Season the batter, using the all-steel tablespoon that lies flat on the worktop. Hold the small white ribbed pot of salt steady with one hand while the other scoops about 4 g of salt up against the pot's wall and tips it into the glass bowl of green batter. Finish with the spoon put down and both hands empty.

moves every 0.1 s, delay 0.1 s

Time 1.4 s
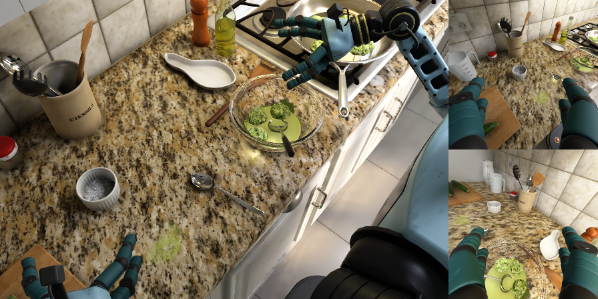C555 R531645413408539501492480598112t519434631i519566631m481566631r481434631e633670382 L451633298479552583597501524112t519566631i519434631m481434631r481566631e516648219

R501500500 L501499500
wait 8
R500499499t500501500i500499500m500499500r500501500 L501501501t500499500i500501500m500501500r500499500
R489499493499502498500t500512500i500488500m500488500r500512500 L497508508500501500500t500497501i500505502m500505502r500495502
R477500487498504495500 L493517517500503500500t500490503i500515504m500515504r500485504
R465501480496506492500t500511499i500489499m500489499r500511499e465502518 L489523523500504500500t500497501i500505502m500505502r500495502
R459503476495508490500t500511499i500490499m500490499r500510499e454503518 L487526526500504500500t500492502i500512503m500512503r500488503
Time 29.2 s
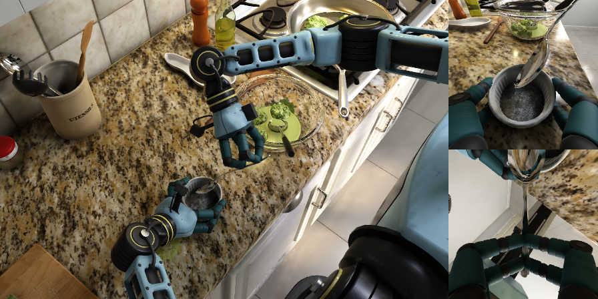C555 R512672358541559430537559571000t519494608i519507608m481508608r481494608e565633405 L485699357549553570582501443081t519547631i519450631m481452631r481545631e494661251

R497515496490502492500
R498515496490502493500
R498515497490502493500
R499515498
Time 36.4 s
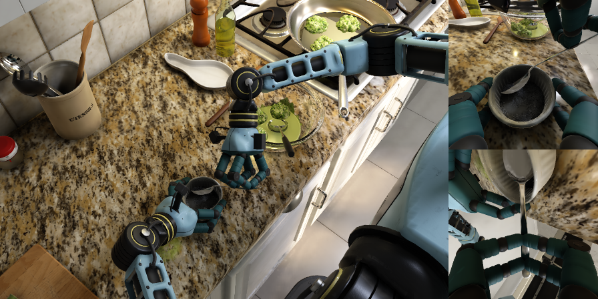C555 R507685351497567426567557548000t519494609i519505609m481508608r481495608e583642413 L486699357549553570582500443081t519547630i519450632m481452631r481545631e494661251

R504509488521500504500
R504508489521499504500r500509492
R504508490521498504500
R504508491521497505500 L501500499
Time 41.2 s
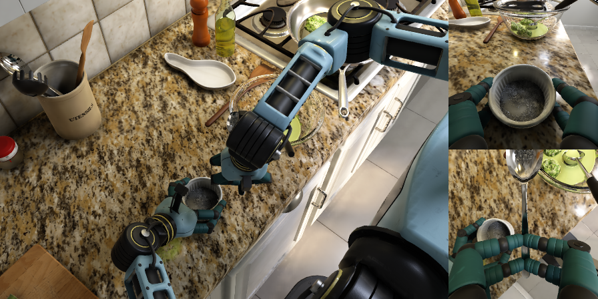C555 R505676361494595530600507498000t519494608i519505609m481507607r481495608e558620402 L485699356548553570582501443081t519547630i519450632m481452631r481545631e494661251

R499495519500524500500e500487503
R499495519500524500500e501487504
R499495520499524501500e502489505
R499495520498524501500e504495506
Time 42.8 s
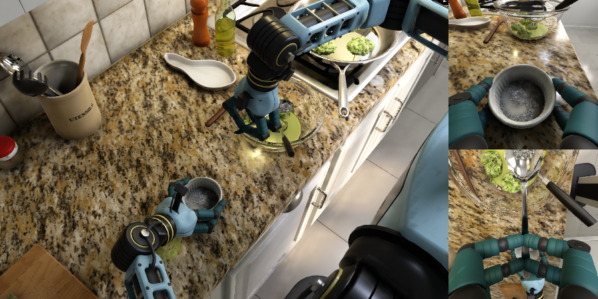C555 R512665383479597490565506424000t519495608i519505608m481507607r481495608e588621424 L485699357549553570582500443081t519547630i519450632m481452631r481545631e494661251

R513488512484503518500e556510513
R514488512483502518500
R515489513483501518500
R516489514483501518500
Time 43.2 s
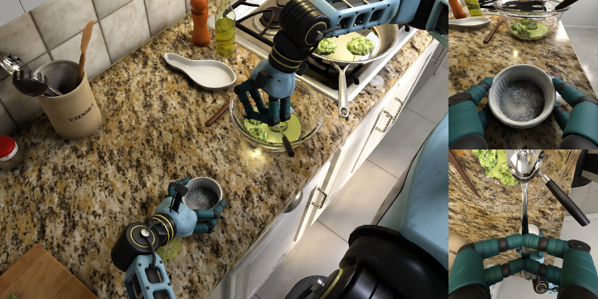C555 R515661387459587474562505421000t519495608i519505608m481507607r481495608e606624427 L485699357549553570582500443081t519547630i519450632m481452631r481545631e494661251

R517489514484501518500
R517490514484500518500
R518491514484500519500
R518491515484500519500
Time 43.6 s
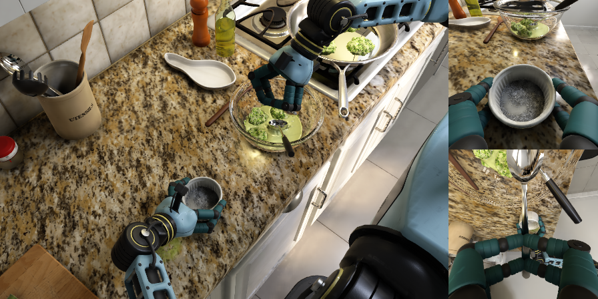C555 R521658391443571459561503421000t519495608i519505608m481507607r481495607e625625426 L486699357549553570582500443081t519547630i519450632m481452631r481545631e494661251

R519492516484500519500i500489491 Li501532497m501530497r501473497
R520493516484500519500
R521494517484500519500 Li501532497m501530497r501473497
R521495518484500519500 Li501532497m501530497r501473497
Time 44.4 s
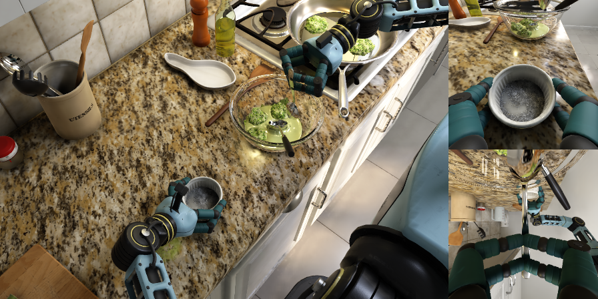C555 R532654401422527443559500419000t519495608i519505608m481506607r481495607e648619418 L486699357548553570582500443081t519547630i519450632m481452631r481545631e494661251

Li501532497m501530497r501473497
Li501532497m501530497r501473497
Li501532497m501530497r501473497
Li501532498m501530497r501473498
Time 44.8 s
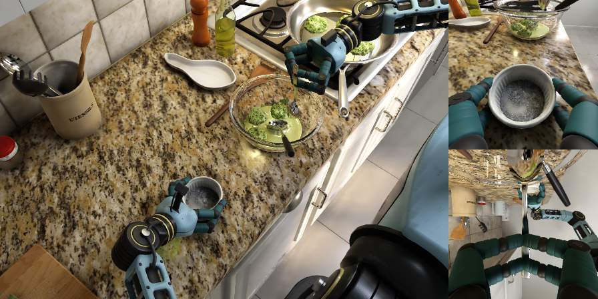C555 R533653402422526443559500419000t519495608i519505608m481506607r481495608e648619418 L486699357548553570582500443081t519547630i519450632m481452631r481545631e494661251

Li501532498m501530497r501473498
Li501532497m501530497r501473497
R500499497 Li501532497m501530497r501473497
Li501532497m501530497r501473497
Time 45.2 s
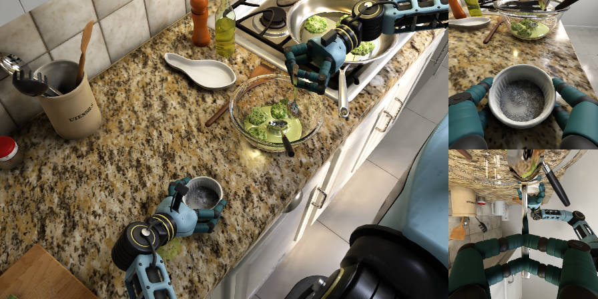C555 R533653401422526443559500419000t519495608i519505608m481506607r481495608e648619418 L486699357548553570582500443081t519547630i519450632m481452631r481545631e494661251

Li501532497m501530497r501473497
Li501532497m501530497r501473497
Li501532497m501530497r501473497
Li501532497m501530497r501473497
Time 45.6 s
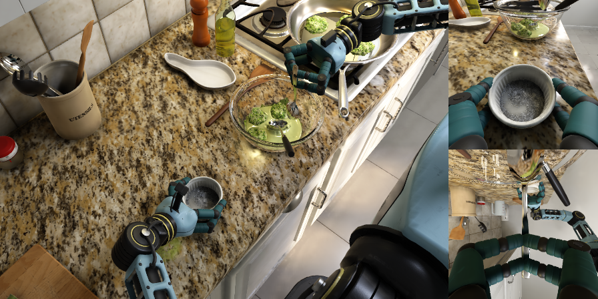C555 R533653401422526443559500419000t519495608i519505608m481506607r481495608e648619418 L486699357548553570582500443081t519547630i519450632m481452631r481545631e494661251

Li501532497m501530497r501473497
Li501532497m501530497r501473497
Li501532497m501530497r501473497
Li501532497m501530497r501473497
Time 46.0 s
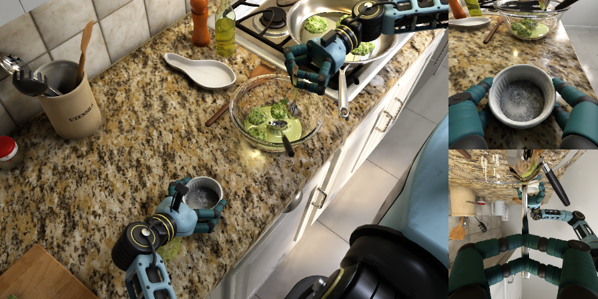C555 R533653401422526443559500419000t519495608i519505608m481506607r481495608e648619418 L486699357548553570582500443081t519547630i519450632m481452631r481545631e494661251

Li501532498m501530497r501473497
Li501532498m501530497r501473497
Li501532497m501530497r501473497
Li501532497m501530497r501473497
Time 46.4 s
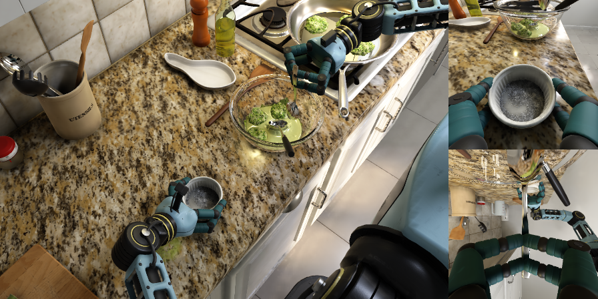C555 R533653401422526443559500419000t519495608i519505608m481506607r481495608e648619418 L486699357548553570582500443081t519547630i519450632m481452631r481545631e494661251

Li501532497m501530497r501473497
Li501532498m501530497r501473497
Li501532498m501530497r501473497
Li501532497m501530497r501473497
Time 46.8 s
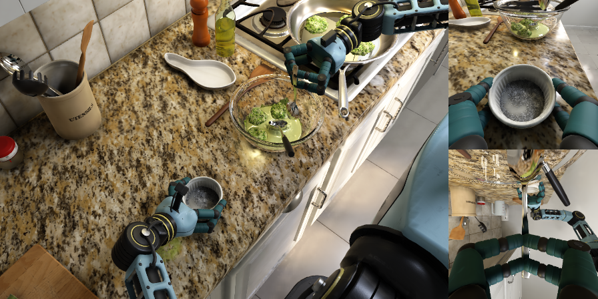C555 R533653401422526443559500419000t519495608i519505608m481506607r481495608e648619418 L486699357548553570582500443081t519547630i519450632m481452631r481545631e494661251

Li501532497m501530497r501473497
Li501532498m501530497r501473497
Li501532498m502530497r501473497
Li501532497m502530497r502473497
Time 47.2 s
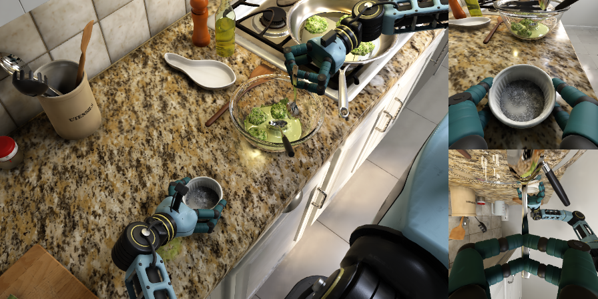C555 R533653401422526443559500419000t519495608i519505608m481506607r481495608e648619418 L486699357548553570582500443081t519547630i519450632m481452631r481545631e494661251

Li501532497m502530497r502473497
Li501532498m502530497r502473497
Li501532498m502530497r502473497
Li501532498m502530497r502473497
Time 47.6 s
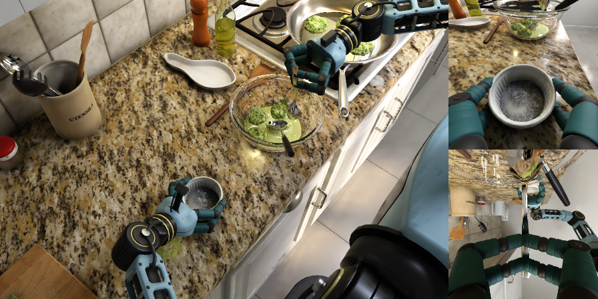C555 R533653401422526443559500419000t519495608i519505608m481506607r481495608e648619418 L486699357548553570582500443081t519547630i519450632m481452631r481545631e494661251

Li501532497m502530497r502473497
Li501532497m502530497r502473497
Li501532498m502530497r502473497
Li501532498m502530497r502473497
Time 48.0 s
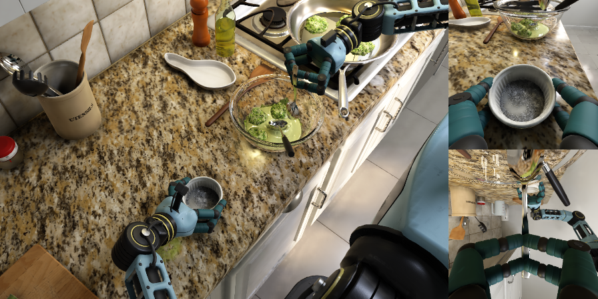C555 R533653401422526443559500419000t519495608i519505608m481506607r481495608e648619418 L486699357548553570582500443081t519547630i519450632m481452631r481545631e494661251

Li501532498m502530497r502473497
Li501532498m502530497r502473497
Li501532498m502530497r502473497
Li501532498m502530497r502473497
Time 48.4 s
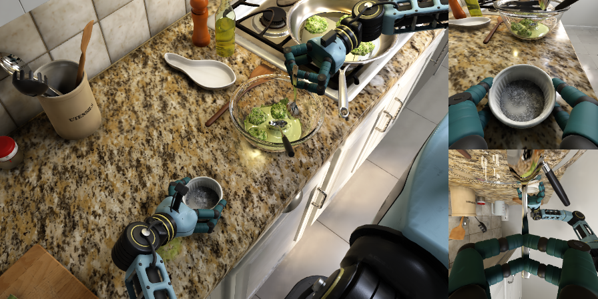C555 R533653401422526443559500419000t519495608i519505608m481506607r481495608e648619418 L486699357548553570582500443081t519547630i519450632m481452631r481545631e494661251

Li501532498m502530497r502473497
Li501532498m502530497r502473497
Li501532498m502530497r502473497
Li501532498m502530497r502473497
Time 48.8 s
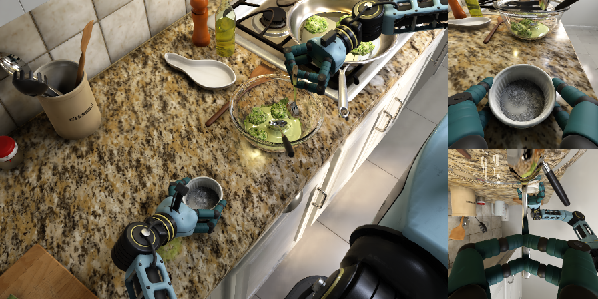C555 R533653401422526443559500419000t519495608i519505608m481506607r481495608e648619418 L486699357548553570582500443081t519547630i519450632m481452631r481545631e494661251

Li501532498m502530497r502473497
Li501532498m502530497r502473497
Lt499480500i501532498m502530497r502473497
Li501532498m502530497r502473497
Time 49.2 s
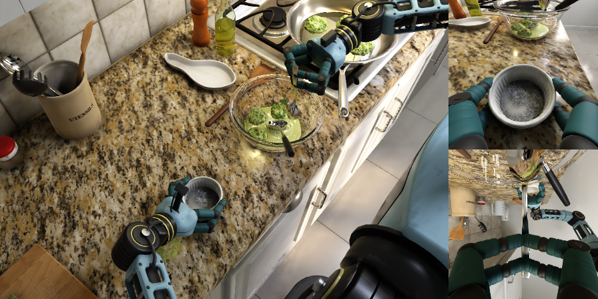C555 R533653401422526443559500419000t519495608i519505608m481506607r481495608e648619418 L486699357548553570582500443081t519547630i519450632m481452631r481545631e494661251

Li501532498m502529497r502473498
Li501532498m502529497r502473497
Li501531498m502529497r502473497
Li501531498m502529497r502473497
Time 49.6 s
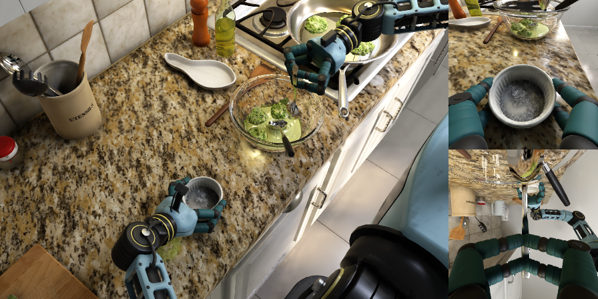C555 R533653401422526443559500419000t519495608i519505608m481506607r481495608e648619418 L486699357549553570582500443081t518547630i519450632m481452631r481545631e494661251

Li501531498m502529497r502473497
Li501531498m502529497r502473497
Li501531498m501529497r501473497
Li501531498m501529497r501473497
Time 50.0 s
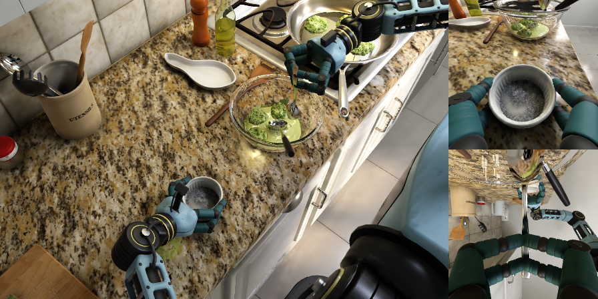C555 R533653401422526443559500419000t519495608i519505608m481506607r481495608e648619418 L486699357549553570582500443081t518547630i519450632m481452631r481545631e494661251

Li501531498m501529497r501473497
Li501531498m501529497r501473497
Li501531498m501529497r501473497
Li501531498m501529497r501473497
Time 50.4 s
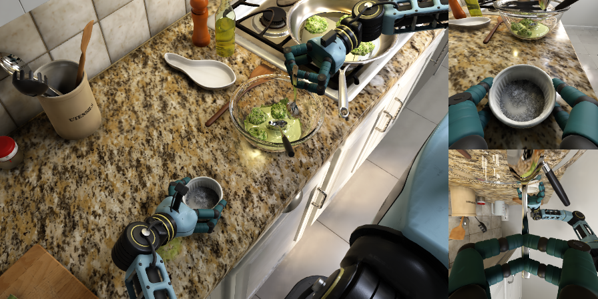C555 R533653401422526443559500419000t519495608i519505608m481506607r481495608e648619418 L486699357549553570582500443081t518547630i519450632m481452631r481545631e494661251

Li501531498m501529497r501472497
Li501531498m501529497r501472497
Li501531498m501529497r501473497
Li501531498m501529497r501473497
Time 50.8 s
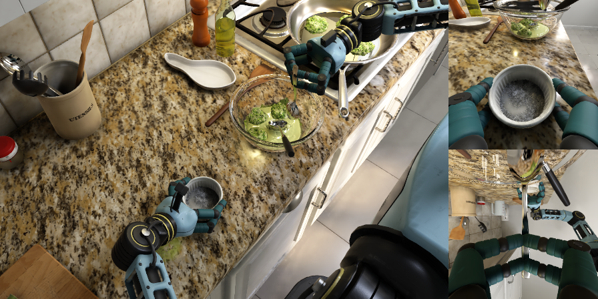C555 R533653401422526443559500419000t519495608i519505608m481506607r481495608e648619418 L486699357549553570582500443081t518547630i519450632m481452631r481545631e494661251

Li501531498m501529497r501472497
hold
hold
hold
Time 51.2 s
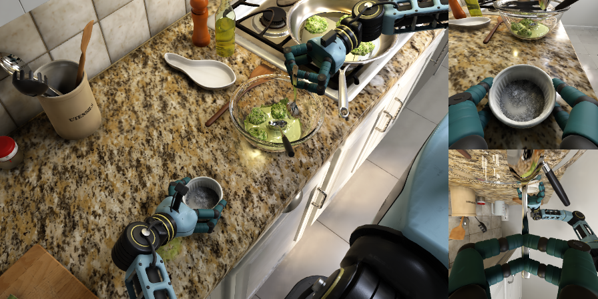C555 R533653401422526443559500419000t519495608i519505608m481506607r481495608e648619418 L486699357549553570582500443081t518547631i519450632m481452631r481545631e494661251

hold
hold
hold
hold
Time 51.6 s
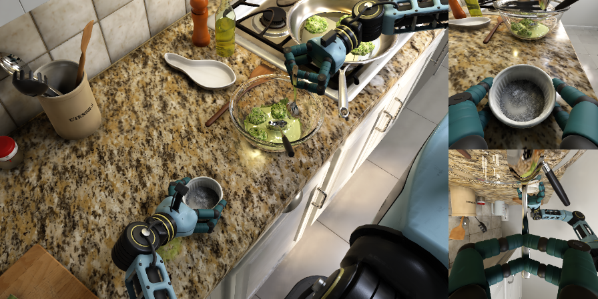C555 R533653401422526443559500419000t519495608i519505608m481506607r481495608e648619418 L486699357549553570582500443081t518547631i519450632m481452631r481545631e494661251

hold
hold
hold
hold
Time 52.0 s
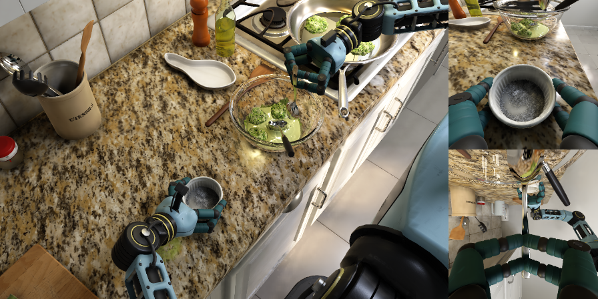C555 R533653401422526443559500419000t519495608i519505608m481506607r481495608e648619418 L486699357549553570582500443081t518547631i519450632m481452631r481545631e494661251

hold
hold
hold
hold
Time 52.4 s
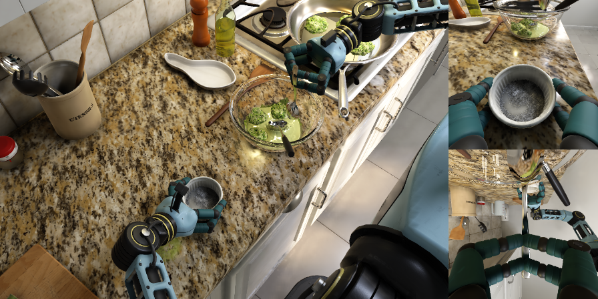C555 R533653401422526443559500419000t519495608i519505608m481506607r481495608e648619418 L486699357549553570582500443081t518547631i519450632m481452631r481545631e494661251

hold
hold
hold
hold
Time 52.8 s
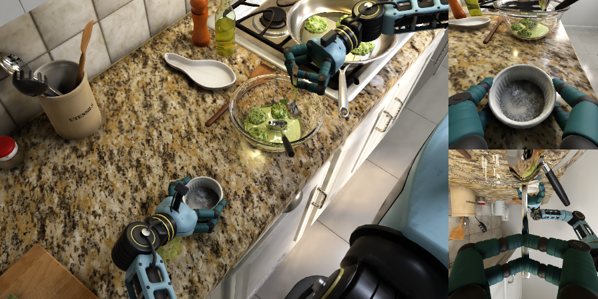C555 R533653401422526443559500419000t519495608i519505608m481506607r481495608e648619418 L486699357549553570582500443081t518547631i519450632m481452631r481545631e494661251

hold
hold
hold
hold
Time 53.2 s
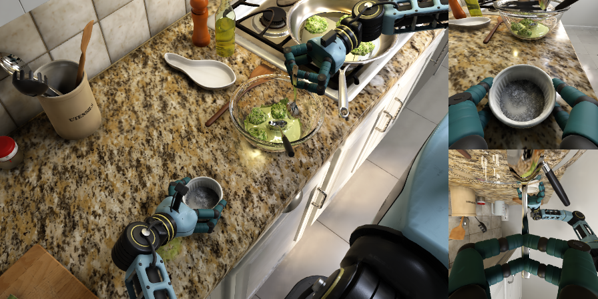C555 R533653401422526443559500419000t519495608i519505608m481506607r481495608e648619418 L486699357549553570582500443081t518547631i519450632m481452631r481545631e494661251

hold
hold
hold
hold
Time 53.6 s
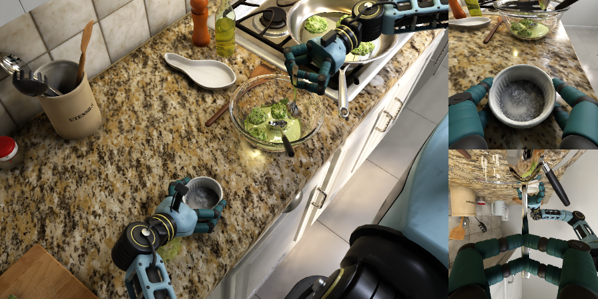C555 R533653401422526443559500419000t519495608i519505608m481506607r481495608e648619418 L486699357549553570582500443081t518547631i519450632m481452631r481545631e494661251

R500486495503494503500
R499473490506488506500
R498468485509483508500
R496472481511481508500
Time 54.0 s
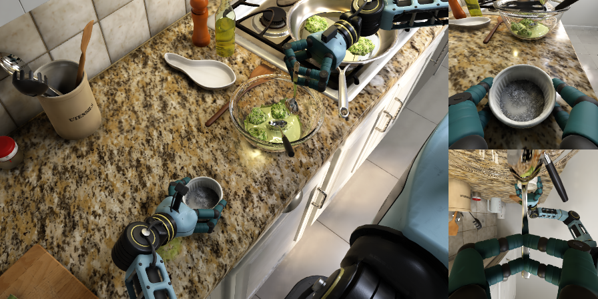C555 R532646398428525435569509428000t519495608i519505608m481506607r481495608e646620419 L486699357549553570582500443081t518547631i519450632m481452631r481545631e494661251

R493481478512480509500
R490490476512479509500
R489497474512478509500
R488501472512478509500
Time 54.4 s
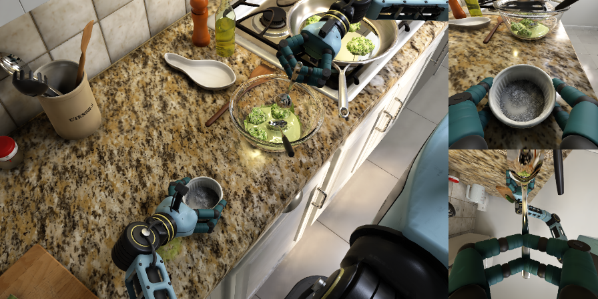C555 R529643390443529423582525448000t519495608i519505608m481506607r481495608e638626422 L486699357549553570582500443081t518547631i519450632m481452631r481545631e494661251

R487503471512479509500
R487504470512479510500
R487505470512479510500
R487506470513479510500e457509504
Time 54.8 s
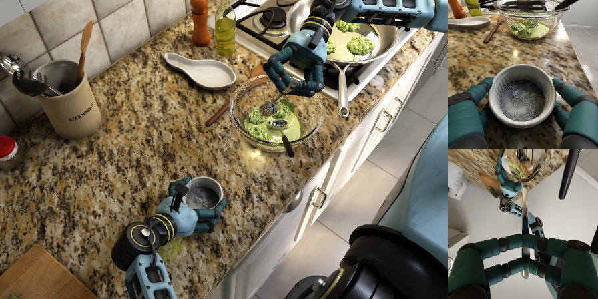C555 R525644382457533416588538470000t519495608i519505608m481506607r481495608e625633423 L486699357548553570582500443081t518547631i519450632m481452631r481545631e494661251

R486509469513479509500e456508502
R486512468513479509500
R485516467513479509500
R485520467513479509500
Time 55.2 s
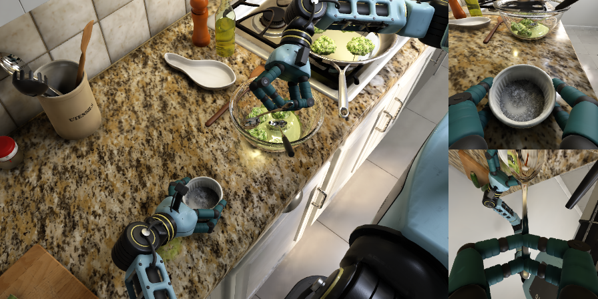C555 R520649370477543413586550502000t519495608i519505608m481506607r481495608e611636424 L486699357548553570582500443081t518547631i519450632m481452631r481545631e494661251

R484524466513479509500
R483527465513479510500
R483529465512479510500
R483529465512479510500
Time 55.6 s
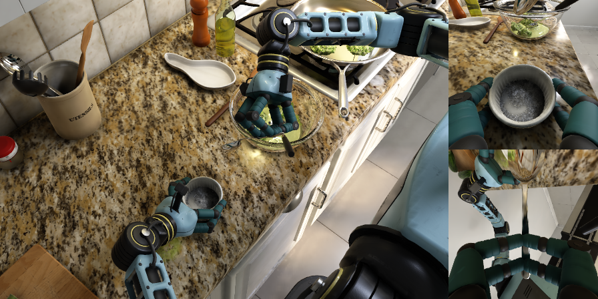C555 R515659360493553416577557529000t519495608i519505608m481506607r481495608e595639420 L486699357548553570582500443081t518547631i519450632m481452631r481545631e494661251

R483529465513479509500
R484527467513480509500
R489520476509486507500
hold
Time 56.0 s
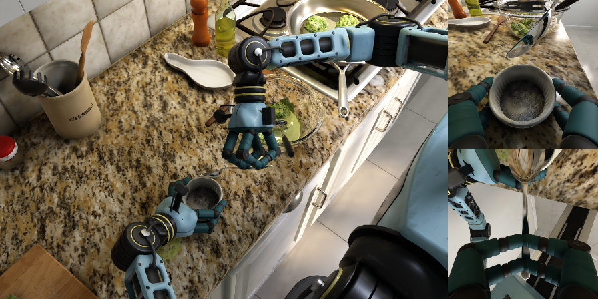C555 R510667350505563422563558551000t519495608i519505608m481506607r481495608e581639414 L485699357549553570582500443081t518547631i519450632m481452631r481545631e494661251

R500504495
R502500499501500501500
hold
hold
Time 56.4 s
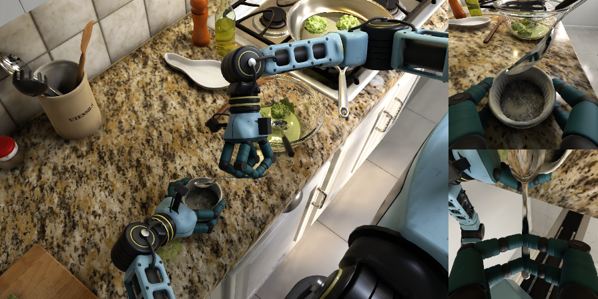C555 R510668349505564423562558552000t519495608i519505608m481506607r481495608e580639413 L485699357549553570582500443081t518547631i519450632m481452631r481545631e494661251

hold
hold
R502499501
hold
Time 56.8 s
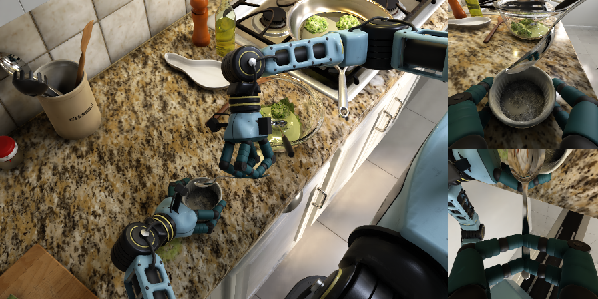C555 R509668350505564423562558552000t519495608i519505608m481506607r481495608e580639413 L485699357549553570582500443081t518547631i519450632m481452631r481545631e494661251

hold
hold
R501500500
hold
